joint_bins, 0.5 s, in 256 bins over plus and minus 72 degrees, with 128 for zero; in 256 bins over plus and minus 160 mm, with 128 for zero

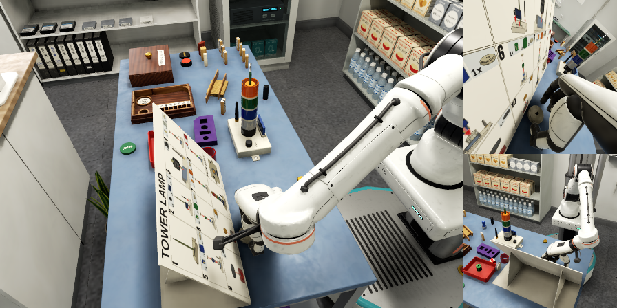R joints -20 39 79 -65 96 95, 677 74 21, 0 -2 -100, -3 -100 2, 36, tips 21 27 164, 21 106 165, 9 62 106, -14 57 94, -30 55 85. Torso joints 355. Base. Camera 806 457 710, -16 -68 -71, -97 25 -2

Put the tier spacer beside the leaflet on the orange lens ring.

128 129 128 129 126 129 67 128 128 128 128 128 128 128 128 128 128 128 128 128 128 128 128 128 128 128
